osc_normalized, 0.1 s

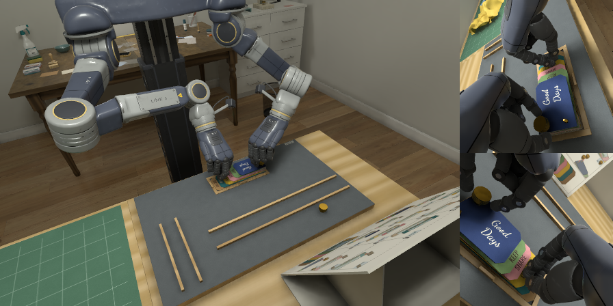R 411 3 45, 0 -10 -99, 99 14 -1, 0, tips 15 41 124, 23 48 125, 6 49 125, -10 43 58, -22 40 53. L 434 123 64, 0 -1 -100, -27 96 -1, 14, tips 15 -27 125, 16 -66 126, 7 -45 69, -10 -41 62, -22 -41 56. Base. Camera 955 -198 571, -73 31 -61, 44 90 -6

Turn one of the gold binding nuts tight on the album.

[0.000, 0.000, 0.000, 0.000, 0.000, 0.000, 1.00, 0.000, 0.000, 0.000, 0.000, 0.000, 0.000, 0.000, 0.000, 0.000, 0.000, 0.000, 0.000, 0.000, 0.000, 0.000, 0.000, 0.000, 0.000, 0.000, 0.000, 0.000, 1.00, 0.001, -0.037, -0.006, 0.003, 0.030, -0.006, 0.000, 0.000, 0.000, 0.000, 0.000, 0.000, 0.000, 0.000, 0.000, 0.000, 0.000, 0.000]
